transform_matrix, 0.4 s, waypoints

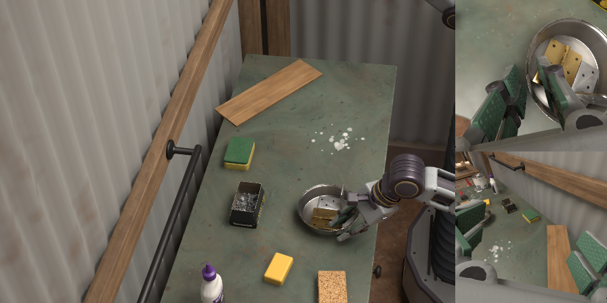R 564 -90 315, 48 81 -34, 73 -58 -35, 112. L 460 504 39, 55 0 -84, 59 -70 39, 26. Camera 364 1656 1434, 21 -68 -70, -97 -23 -8
right matrix: 0.483 0.730 0.483 0.564 0.075 -0.584 0.808 -0.090 0.872 -0.355 -0.337 0.315; gripper: 0.112
left matrix: 0.588 0.595 0.548 0.460 0.709 -0.705 0.004 0.504 0.389 0.386 -0.836 0.039; gripper: 0.026

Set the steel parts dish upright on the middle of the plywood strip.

right matrix: 0.482 0.731 0.483 0.564 0.074 -0.584 0.809 -0.090 0.873 -0.354 -0.335 0.314
left matrix: 0.591 0.589 0.551 0.460 0.707 -0.707 -0.003 0.504 0.388 0.392 -0.834 0.038; gripper: 0.000
